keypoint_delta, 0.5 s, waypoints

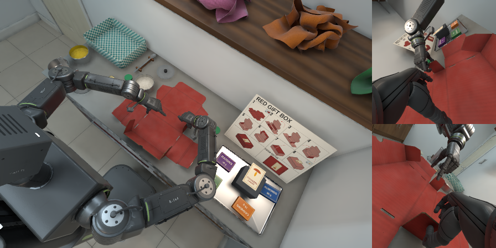R 68 910 411, -7 99 14, -76 -14 63, 19, tips 13 15 91, 15 57 92, 5 36 62, -9 33 56, -18 33 50. L -86 868 442, 7 100 -1, -99 8 16, 59, tips 13 9 104, 13 -88 104, 5 -37 63, -8 -34 56, -18 -33 51. Base. Camera 967, 8 91 41, 100 -8 0

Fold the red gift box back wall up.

R509502495510498514514501506t500497500i501491500m500500499r500500500l500500500 L531579410480496476489506528t499501499i500500500m500500499r500500500l500500500 B500500500
